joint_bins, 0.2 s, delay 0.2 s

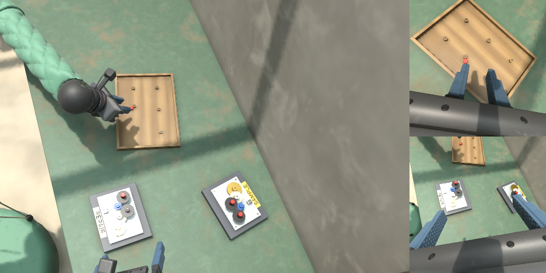R joints -19 51 30 141 -96 75 -49, 501 -382 322, 49 56 -67, 87 -30 39, 110. L joints 47 36 -75 121 -164 92 83, 678 58 109, 62 7 -78, 13 -99 1, 29. Torso joints 810. Camera 461 -499 1143, 34 31 -89, 85 -50 15

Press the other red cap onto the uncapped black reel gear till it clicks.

128 128 128 128 128 128 128 255 131 129 121 124 129 125 136 68 128
